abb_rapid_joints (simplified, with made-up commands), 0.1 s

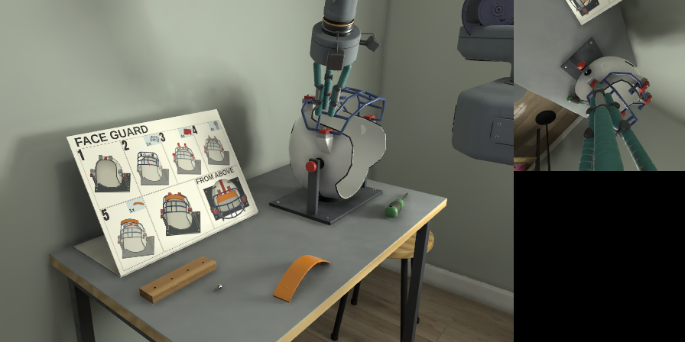R joints 38 -53 21 134 -71 30 -29, 527 -119 293, 29 -32 -90, 96 13 26, 19. Torso joints 844. Camera -15 760 472, 62 -72 -31, -76 -65 0
MoveAbsJ [37.5,-53.3,21.2,134.3,-71.0,30.0,-28.7], v10, fine, tool0;
g_MoveTo 19.3;
Set_torso [844.1];

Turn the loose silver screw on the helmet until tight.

MoveAbsJ [31.0,-40.5,21.4,132.0,-58.0,28.8,-64.2], v600, fine, tool0;
